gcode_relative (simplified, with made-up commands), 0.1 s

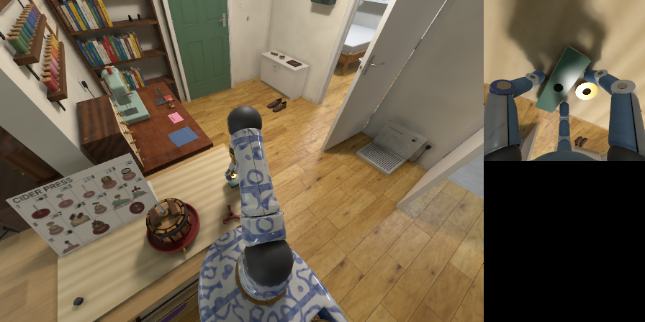R 506 -197 33, 0 0 -100, 100 0 0, 70, tips 0 -43 147, 37 21 147, -37 21 147. Base. Camera 5 108 856, 55 -36 -75, -55 -83 0

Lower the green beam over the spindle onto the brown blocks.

G91 G1 X0.0 Y0.0 Z0.0 A0.0 B0.0 C0.0 S65.6
M100 (thumb) 0.0 5.4 0.0
M100 (index) -4.1 -2.6 0.0
M100 (middle) 3.6 -2.4 0.0
